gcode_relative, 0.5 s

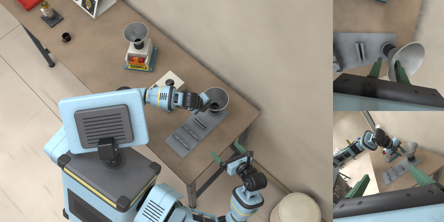R 423 -332 1145, 37 85 -37, 84 -47 -25, 110. L 624 -111 980, 43 -17 -89, 82 -33 46, 35. Base. Camera -82 -522 2701, 30 30 -91, 57 -82 -8

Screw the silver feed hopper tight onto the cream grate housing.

T2 G91 G1 X0.0 Y0.0 Z0.0 A0.0 B0.0 C0.0 S0.0
